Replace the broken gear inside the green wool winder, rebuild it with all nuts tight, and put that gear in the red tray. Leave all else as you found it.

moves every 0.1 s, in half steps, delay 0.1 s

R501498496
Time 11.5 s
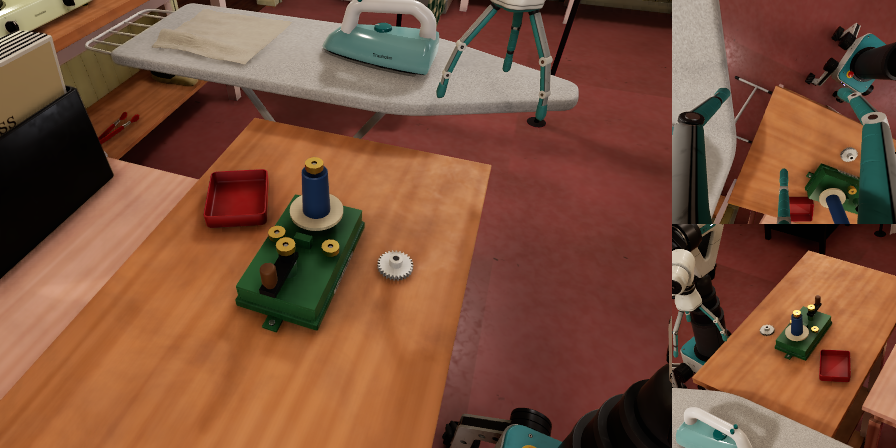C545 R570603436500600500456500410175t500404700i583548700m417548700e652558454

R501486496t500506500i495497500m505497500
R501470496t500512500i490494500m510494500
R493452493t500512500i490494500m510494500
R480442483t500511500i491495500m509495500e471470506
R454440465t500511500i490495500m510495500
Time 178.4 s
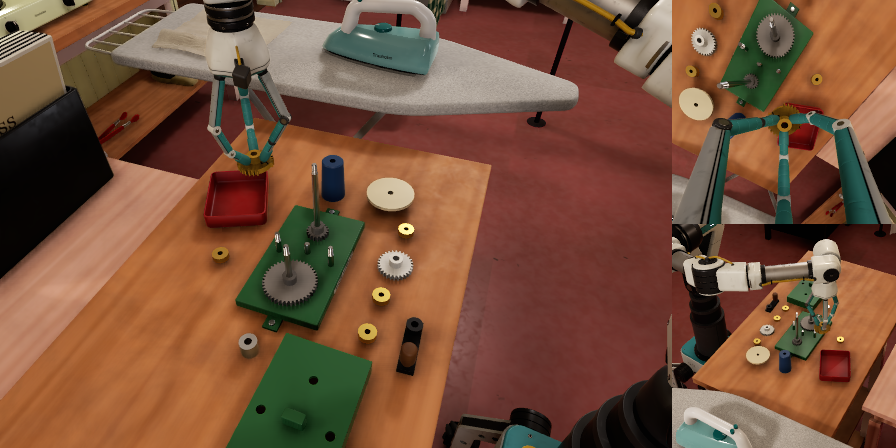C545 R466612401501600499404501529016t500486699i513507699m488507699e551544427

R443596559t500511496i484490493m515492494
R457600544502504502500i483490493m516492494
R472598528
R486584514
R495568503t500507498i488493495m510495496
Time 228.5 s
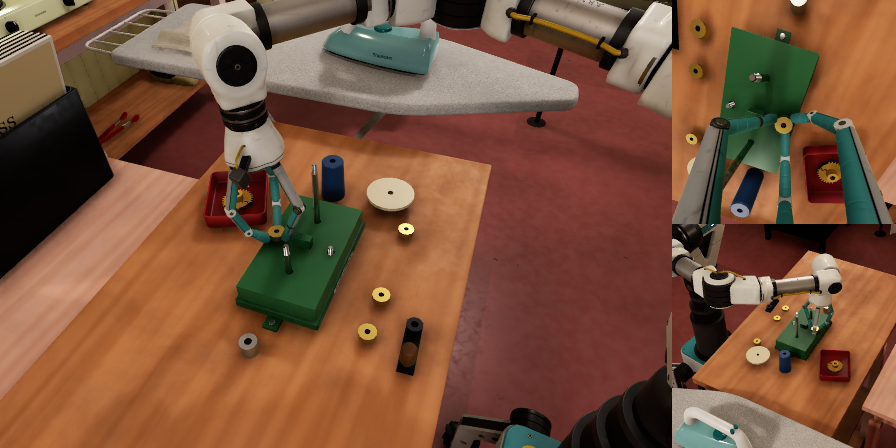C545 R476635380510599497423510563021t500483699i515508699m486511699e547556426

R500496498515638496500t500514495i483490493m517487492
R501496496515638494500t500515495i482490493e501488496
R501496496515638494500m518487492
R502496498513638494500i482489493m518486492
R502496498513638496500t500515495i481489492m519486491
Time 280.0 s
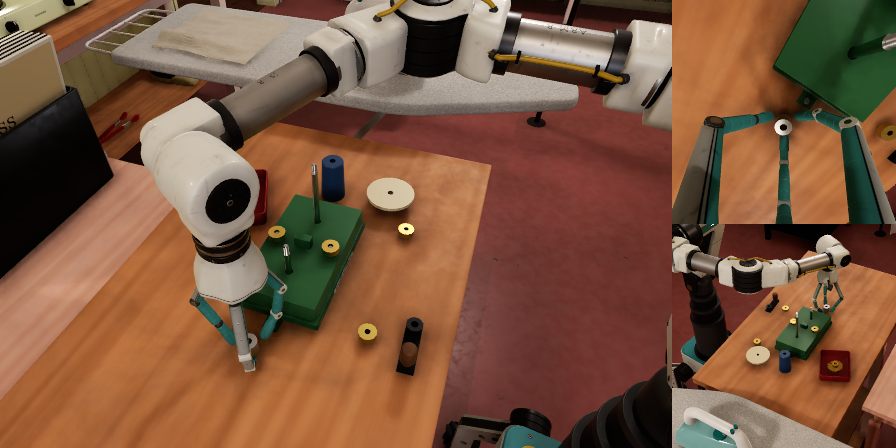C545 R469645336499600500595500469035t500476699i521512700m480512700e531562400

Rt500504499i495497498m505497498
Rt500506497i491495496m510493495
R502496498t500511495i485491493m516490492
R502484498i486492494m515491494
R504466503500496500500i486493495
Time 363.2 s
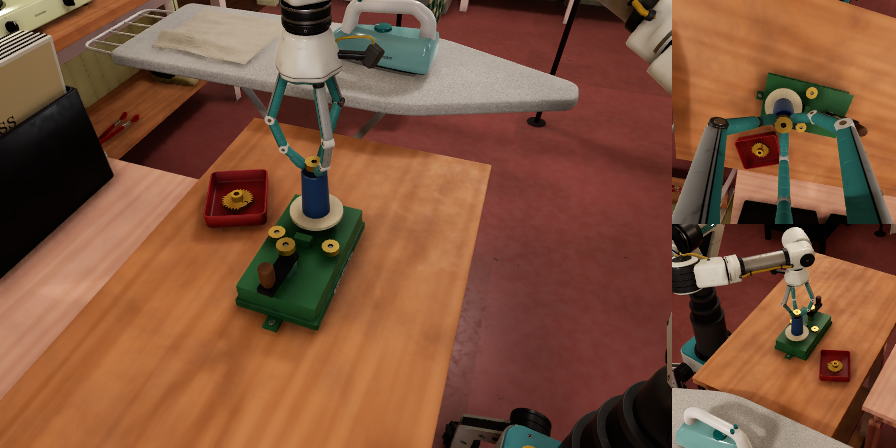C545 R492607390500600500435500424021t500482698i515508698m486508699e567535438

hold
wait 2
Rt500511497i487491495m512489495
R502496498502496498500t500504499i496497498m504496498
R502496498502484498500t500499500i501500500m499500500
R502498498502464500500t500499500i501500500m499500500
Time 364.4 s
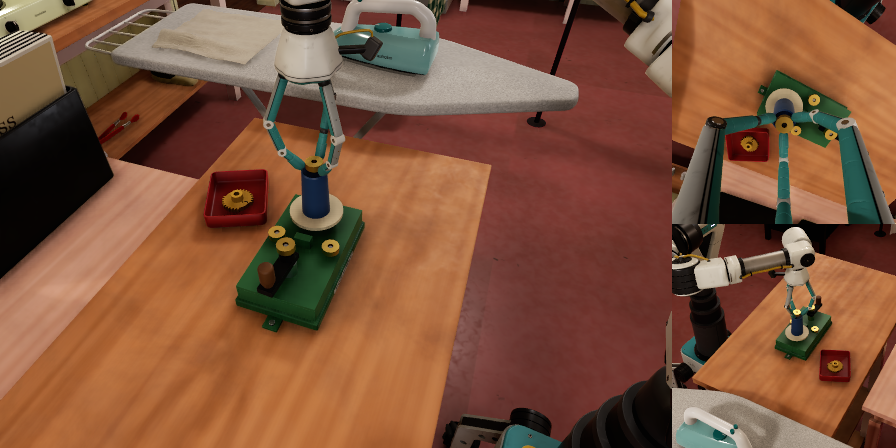C545 R492607390500600500469500405029t500479698i518510699m482510699e567537438

R503498496500364500500t500498500i502502500m497502500
R500498498500364500500t500498501
R503500496500364500500
R500498498500364500500
R501498496500364502500e499512504
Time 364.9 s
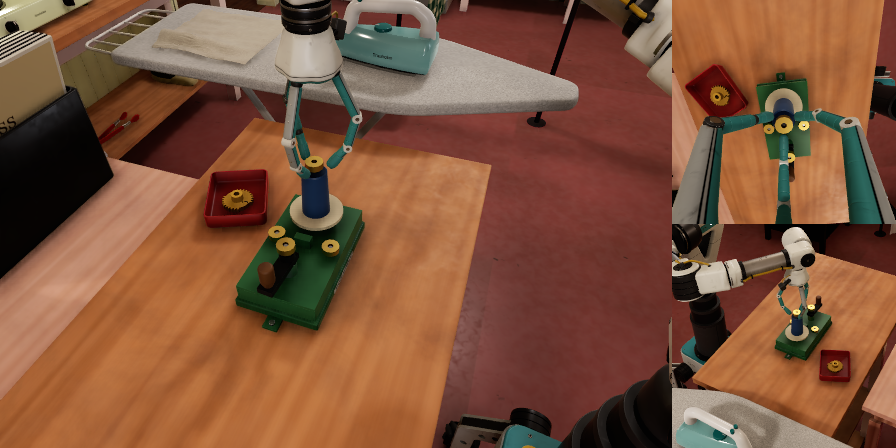C545 R492607390500600499563500422037t500475699i521512699m478512699e566541439

R501496496500366502500
R501496496500366502500
R500496498500364500500
R502498498500364500500
R502498498502364500500
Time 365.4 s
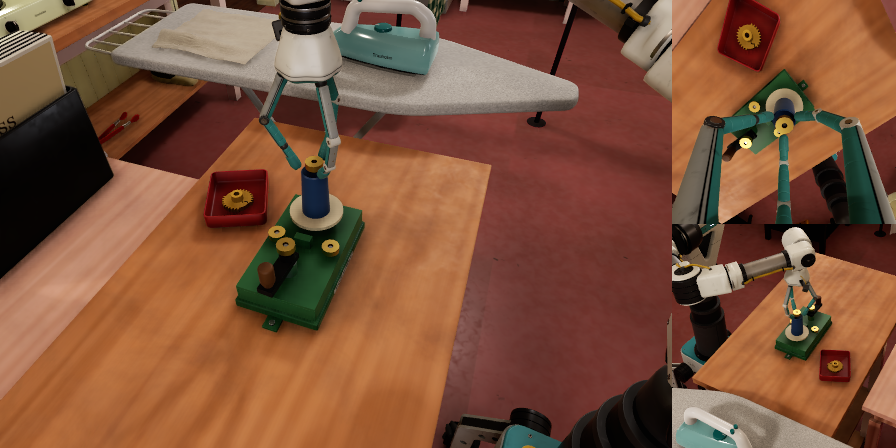C545 R492607390500600499600500509037t500475699i521512699m478512699e565544439

R501498496500364502500
R501498496500364500500
R501498496500364500500e498512502
R500498498500364500500
R500496498500364502500
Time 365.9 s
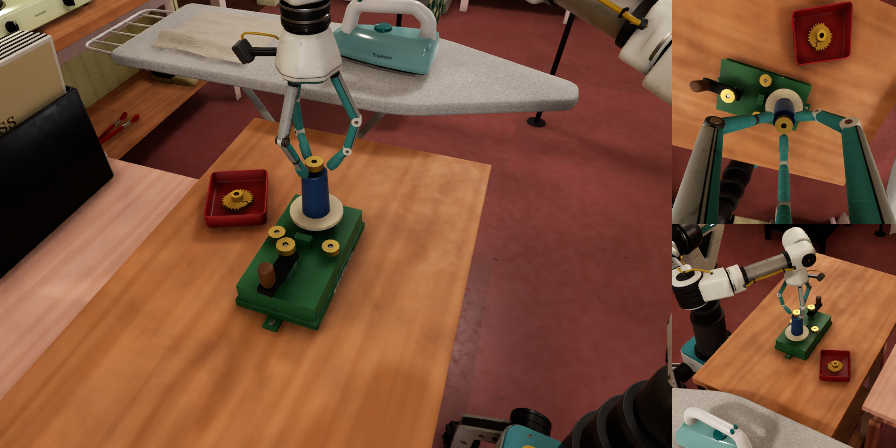C545 R492607390501600500547500588037t500475699i521512699m478512699e564548440

R503496496500364500500
R503498496500366500500
R503500496500366500500e500510502
R500498498500364500500
R500498498500364500500
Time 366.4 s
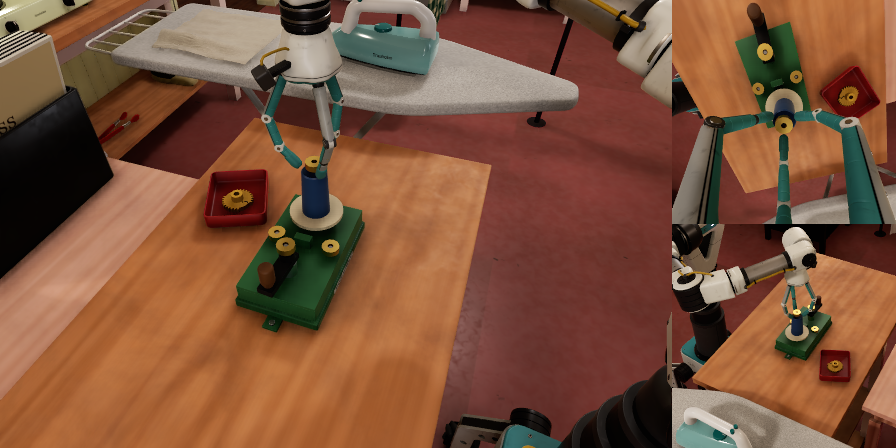C545 R492607390500600500452500588037t500475699i521512699m478512699e564550440

R500498498500364500500
R501498496500364500500
R503498496500368500500
R503498496500388500500
R500498498500416500500
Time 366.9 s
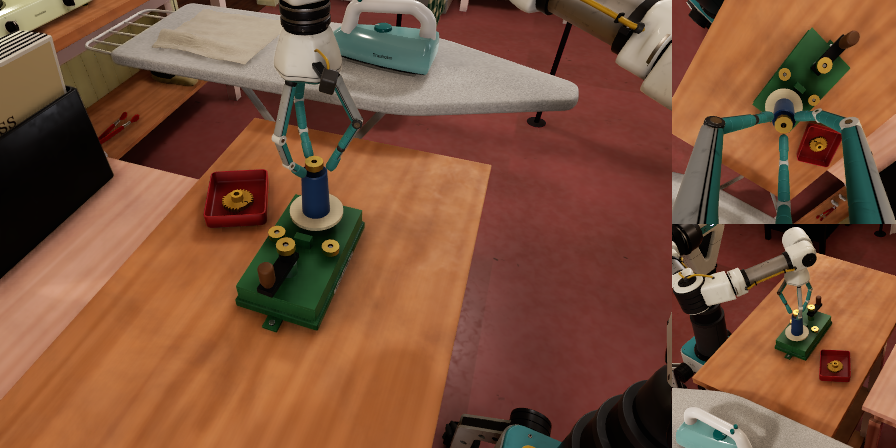C545 R492607390500600500400500508037t500475699i521512699m478512699e563552440

R500496498500450500500e504500503
hold
hold
hold
hold
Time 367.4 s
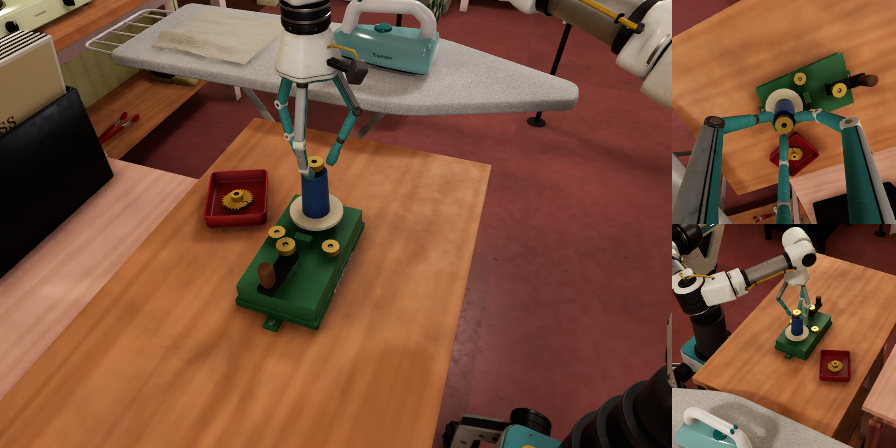C545 R492607390500600500405500470037t500475699i521512699m478512699e563552440

Rt500505500i496498500m504498500
R501498496500504500500t500511500i491495500m509495500
R501498496500512500500t500503499i497498499m504498499
R501498496500528500500t500507497i491494497m510494497
R501498496500564500500t500513495i485491494m515491494
R501498496502600500500t500516495i481490493m518490493
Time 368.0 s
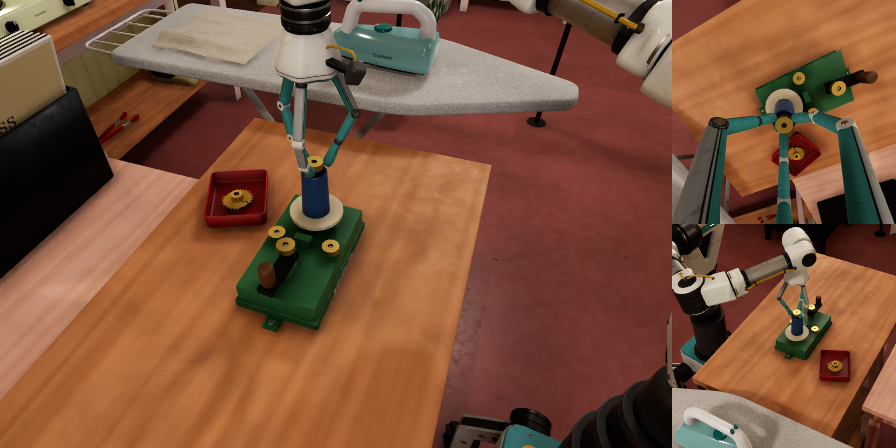C545 R492607390500600500403500476025t500481699i516509698m484509699e563552440

R500496498502624500500m517490493
R500498498502632500500i482492494e504488501
R500498498500634500500t500509497i488496496m510492496
R500496498500636500500t500510497i487496496m511491496
R500498498500636500500t500512497i485494495m513490495
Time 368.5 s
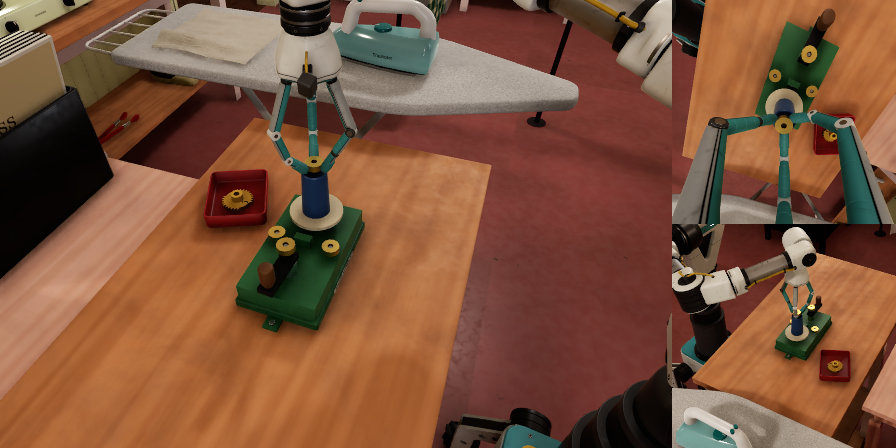C545 R492607390500600500417500555022t500483698i515507698m485509698e563550440

R500498498500636500500t500509498i488496497m511492496
R500498498500636500500
R500498498502636500500e504490501
R500498498502636500500
R502498498502636500500
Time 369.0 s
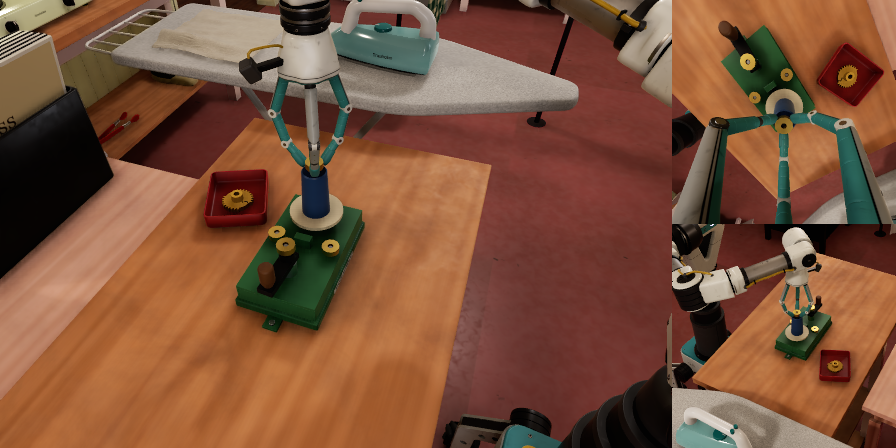C545 R492607390500600499500501600022t500482699i515508698m485508699e564549440

R502498498500638500500
R502498498500638500500e506488501
R500498498500636500500
R501498496500636500500
R501498496500636500500
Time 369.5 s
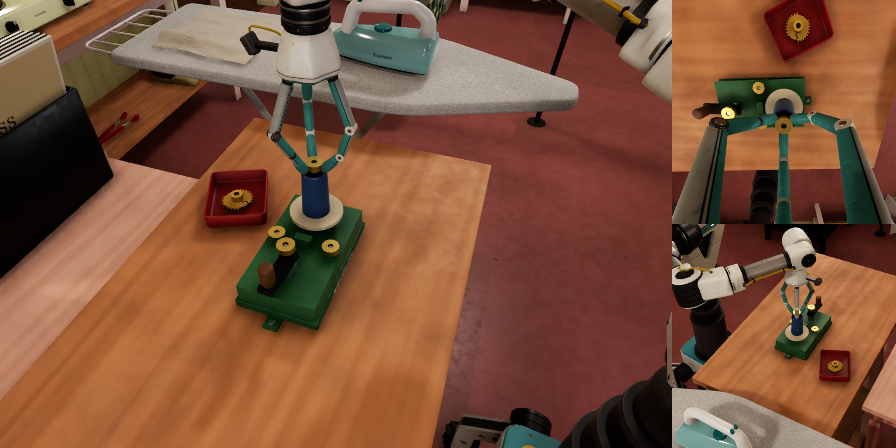C545 R492607390500600500584500554022t500482699i515508698m484508699e565546440

R503498496500636500500
R503498496500636500500e504484499
R501498496500636500500i488495496m511491496
R501498496500636500500
R501498496500636500500
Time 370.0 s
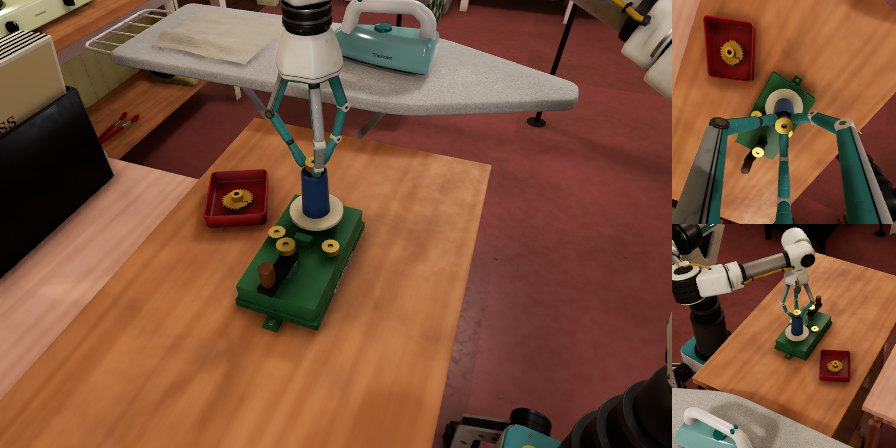C545 R492608390500600499591500459022t500483699i515509699m485509699e566543440

R501498496500636498500
R501498496500636498500
R501498496500636500500e503482496
R501498496500636500500
R501498496500636500500
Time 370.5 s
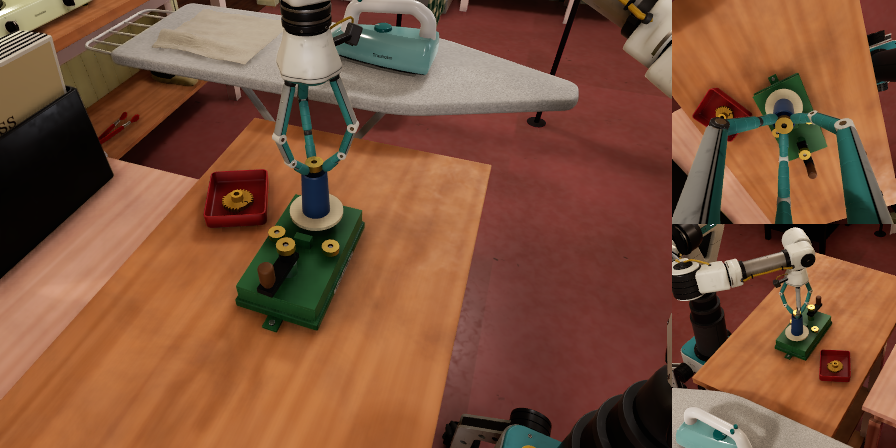C545 R492608390500600500516500401022t500483699i515509699m485508699e566540439

R500498498500634500500t500511497i486494495m513490495
R500498498500618500500
R500498498500596500500t500511496i485493494m514489494
R500498498500560500500t500513495i483492493m516488493
Rt500513496
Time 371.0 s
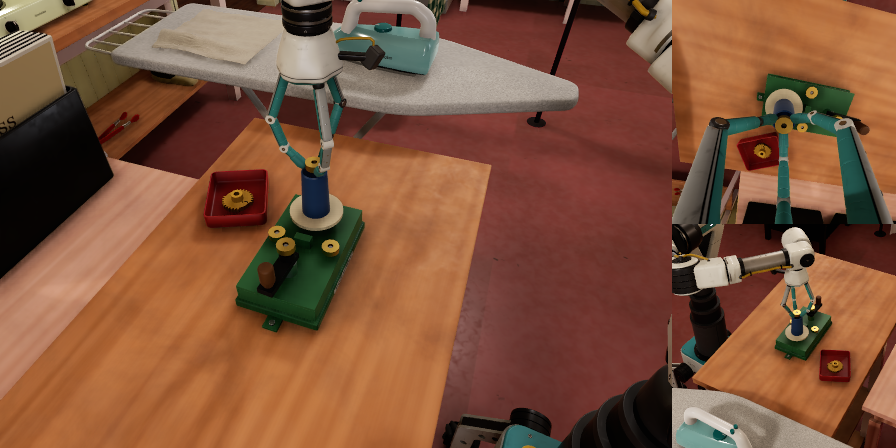C545 R492608390500600500433500426022t500483699i515508698m485508699e567536438

Rt500514496i482492493m517488493
hold
Rt500512496i484493494m515489493
Rt500513496i482492494m517488493
Rt500507498i491496497m509494497
Rt500501500i499500500m500500501
R500498498500492500500t500499500i501500500m499500500
R500498498500476500500t500498500i501501500m498500500
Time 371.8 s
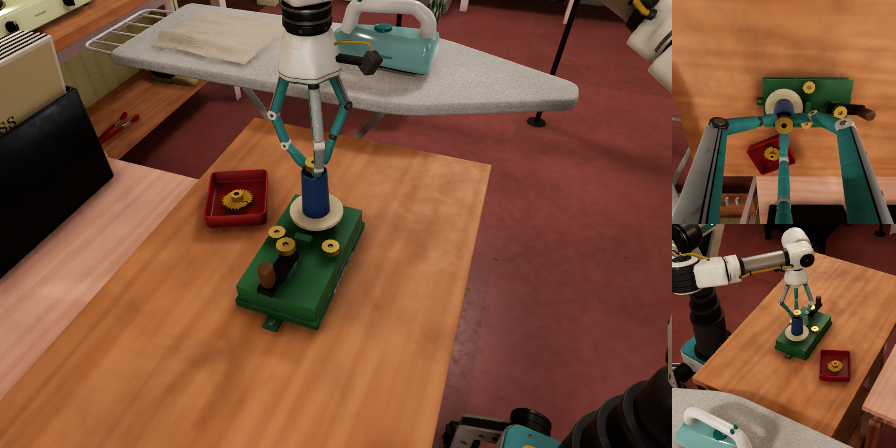C545 R492608390500600500424500435024t500482699i516509699m484509699e567536438

R500498498500448500500t500498500i501501500m498501500e502502502
R501498496500412500500t500498500i502501500m498501500
R501498496502384500500t500497500i503501500m497502500
R501498496502370500500t500498500
R500498498500366500500t500498500i502502500m498502500
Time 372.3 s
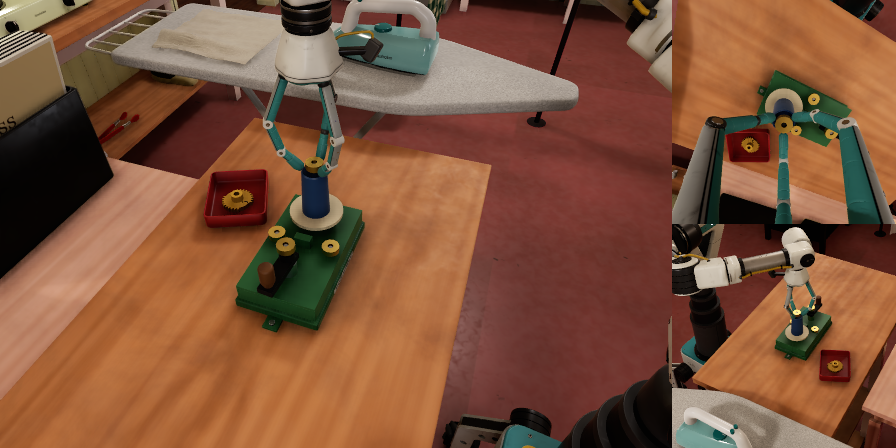C545 R492608390500600500467500406031t500478699i519510699m481510699e567537438

R502498498500364500500t500498500i502502500m498502500
R502498498500364500500
R503498496500362500500t500499501i501501501
R501498496500362500500
R501498496500362500500e499514504
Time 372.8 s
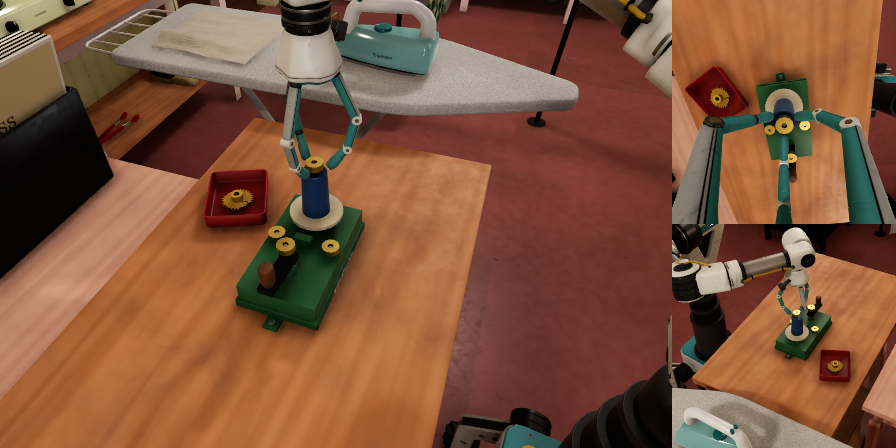C545 R492608390500600500561500421037t500475699i522513699m478512699e566541439

R501498496500364502500
R501496496500364502500
R503496496500364502500
R502498498500364500500
R502500498500364500500
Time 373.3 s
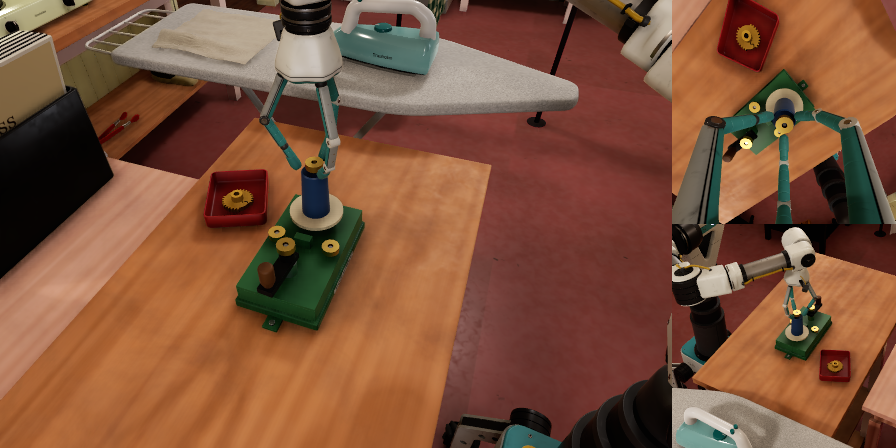C545 R492607390500600499600500508037t500475700i521513700m478512699e565544440

R500498498500362500500e498512502
R501498496500362500500
R501496496502362500500
R501498496500364502500
R500498498500364502500
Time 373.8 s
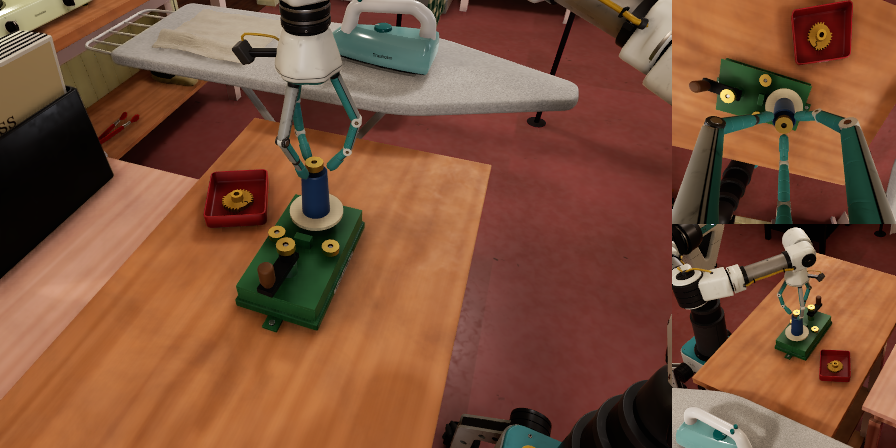C545 R492608390501600500547500588037t500475700i521513700m478512699e564547440

R502498498500364500500
R500498498500364500500
R501498496500364500500e496508499
R501498496500364500500
R503496496500362500500
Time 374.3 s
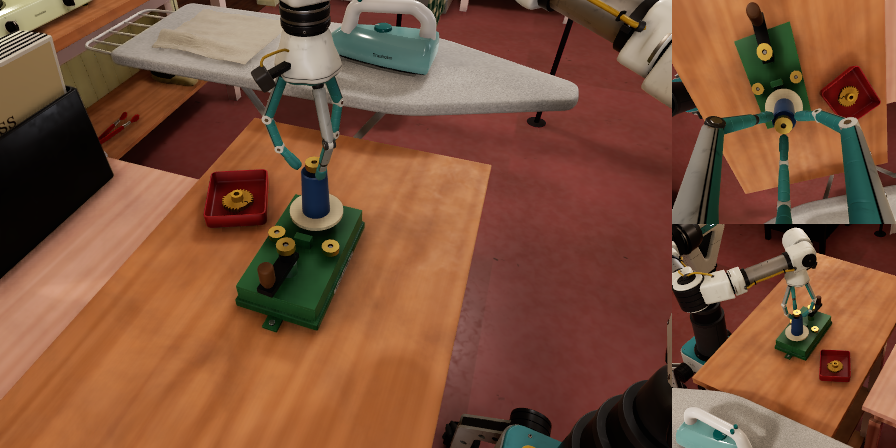C545 R492608390500600500452500588037t500475700i521513700m478512699e564550440

R503496496500362500500
R500498498500362500500
R500498498500364500500
R500498498500378500500e502506502
R501498496500400500500
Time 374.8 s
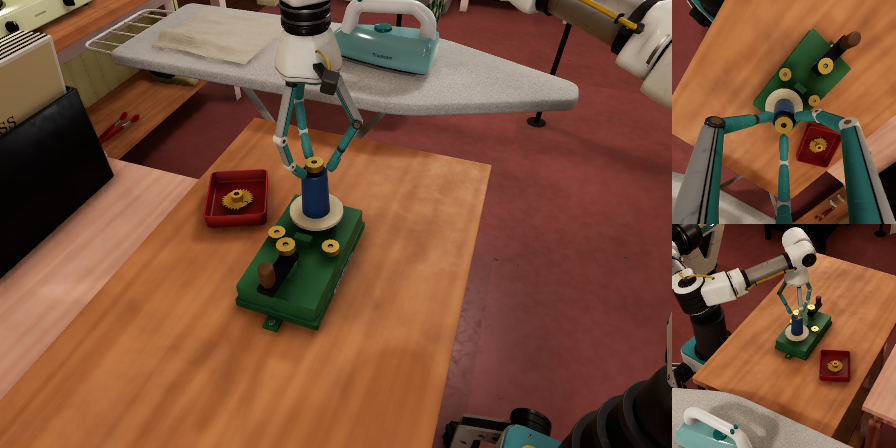C545 R492608390500600500400500507037t500475700i521513700m478512699e563552440

R501498496500432500500
hold
hold
hold
hold
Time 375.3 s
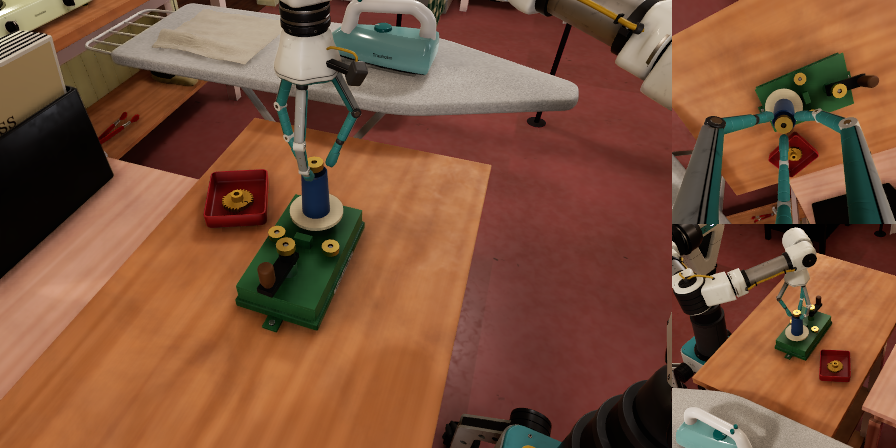C545 R492608390500600500405500469037t500475700i521513700m478512699e563552440

Rt500503500i497498500m502499501
R502496498500502500500t500509500i492495500m507496501
R502496498500512500500t500506500i495497500m509495500
R502496498500528500500t500506500i495497500m505497500
R500498498500564500500t500504499i496497499m504498499
R501498496502600500500t500510496i487493495m511493495
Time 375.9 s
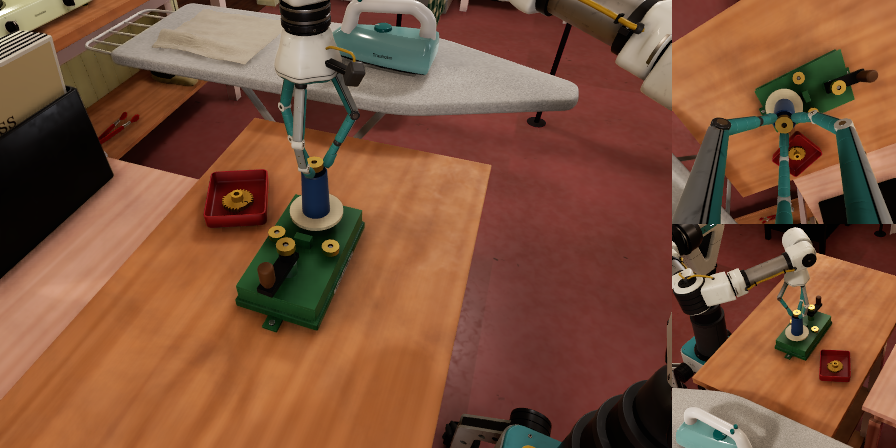C545 R492608390501600500402500478024t500482700i517509700m484510700e563552440

R501498496502624500500t500515494i480489492m519488492
R501498496502632500500t500512496i483492494m514490494
R501498496500636500500i484492494e508490503
R500498498500636500500
R500496498500636500500i485492494
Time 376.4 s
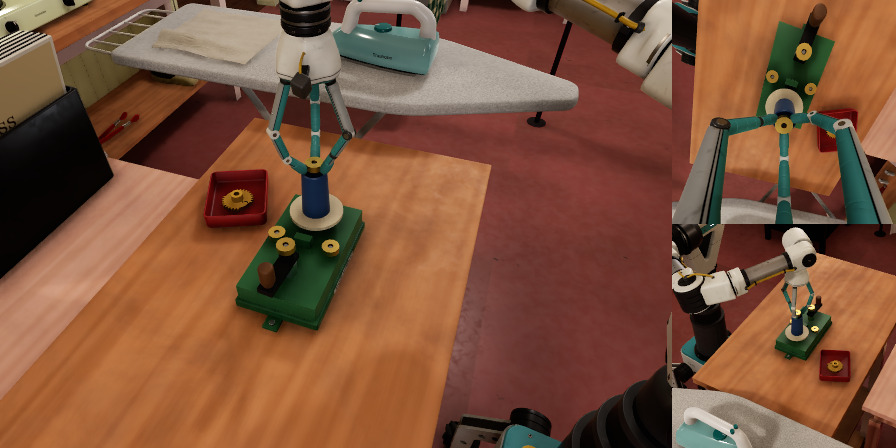C545 R492608390501600500422500563022t500483699i515509699m485509699e563551440

R500496498500636500500
R500496498500638500500
R501496496502638500500
R501498496502636500500e506486501
R501498496502636500500
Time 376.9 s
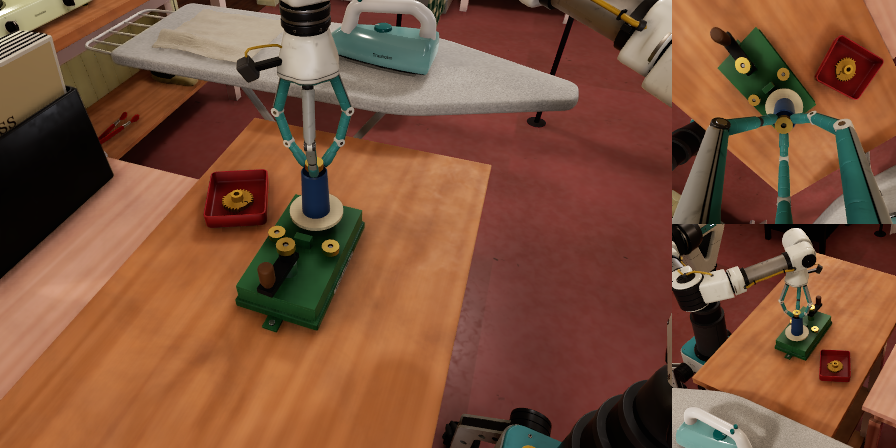C545 R492608390501600500510500599022t500483699i514509699m485509700e564549440

R500496498500636500500
R500496498500636500500
R500498498500636500500
R500498498500638500500i486491494m514490494
R500496498500638500500
